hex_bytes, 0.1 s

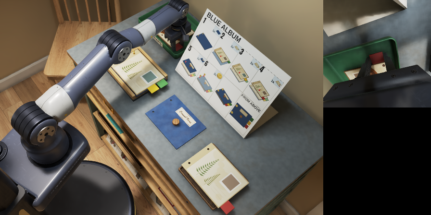R 63 1178 1073, 3 100 3, -79 4 -61, 37. Base. Camera 1196, -1 84 53, 100 1 0

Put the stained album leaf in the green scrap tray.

800800800800800800E9C800800800
